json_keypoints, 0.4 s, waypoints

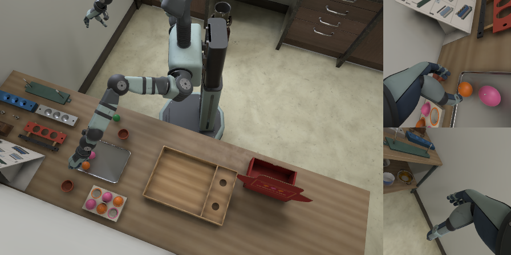R 538 -222 199, 0 0 -100, 100 1 0, 81, tips 13 -10 103, 18 89 104, 3 90 105, -11 90 102. L 553 528 81, -1 -1 -100, -86 -50 1, 52, tips 13 -7 104, 20 -71 105, 6 -71 105, -9 -34 55. Base. Camera 46 899 1354, -2 -40 -92, -100 1 2
{"right": {"points": [538.3, -222.0, 318.7, 488.2, -222.1, 198.6, 588.7, -221.2, 198.7], "thumb": [12.5, -10.3, 103.3], "index": [17.7, 89.0, 104.3], "middle": [3.3, 89.6, 105.3], "ring": [-10.5, 89.9, 102.2]}, "left": {"points": [554.7, 529.1, 200.6, 522.3, 510.4, 81.1, 584.1, 546.6, 80.1], "thumb": [12.8, -7.1, 104.4], "index": [20.0, -71.5, 105.3], "middle": [5.8, -71.4, 105.4], "ring": [-8.6, -33.7, 55.2]}, "base": [0.0, 0.0, 0.000]}

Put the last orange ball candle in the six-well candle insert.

{"right": {"points": [538.4, -222.1, 318.5, 488.3, -222.1, 198.5, 588.9, -221.2, 198.6]}, "left": {"points": [551.4, 528.6, 149.5, 519.8, 510.0, 29.7, 581.7, 546.2, 29.3], "thumb": [12.9, -7.2, 104.5], "index": [19.9, -71.7, 105.3], "middle": [5.7, -71.6, 105.4], "ring": [-8.6, -34.1, 55.6]}, "base": [0.1, 0.1, 0.000]}
